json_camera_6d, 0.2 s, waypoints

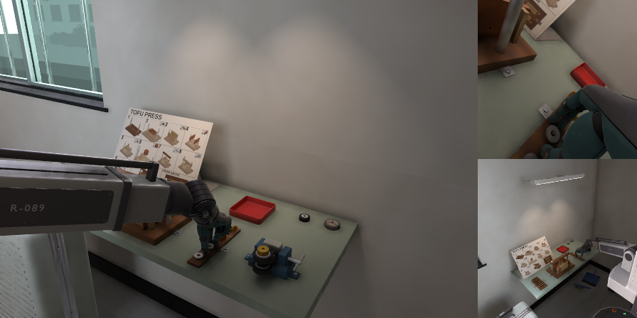R -80 237 971, -3 93 36, 29 -34 89, 33, tips 15 24 122, 24 71 123, 6 71 123, -9 32 78, -18 32 71. Base. Camera 597, 2 -93 -36
{"arm": {"position": [-0.080, 0.237, 0.971], "rotation": [-0.956, -0.128, 0.263, 0.291, -0.339, 0.895], "gripper": 0.033, "thumb": [0.015, 0.024, 0.122], "index": [0.024, 0.071, 0.123], "middle": [0.006, 0.071, 0.123], "ring": [-0.009, 0.032, 0.078], "little": [-0.018, 0.032, 0.071]}, "base": [0.000, 0.000, 0.000]}

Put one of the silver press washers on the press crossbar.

{"arm": {"position": [-0.080, 0.237, 0.971], "rotation": [-0.956, -0.128, 0.263, 0.291, -0.339, 0.894], "gripper": 0.015, "thumb": [0.015, 0.034, 0.122], "index": [0.024, 0.061, 0.122], "middle": [0.006, 0.062, 0.123], "ring": [-0.009, 0.032, 0.078], "little": [-0.018, 0.033, 0.071]}, "base": [-0.001, 0.000, 0.000]}
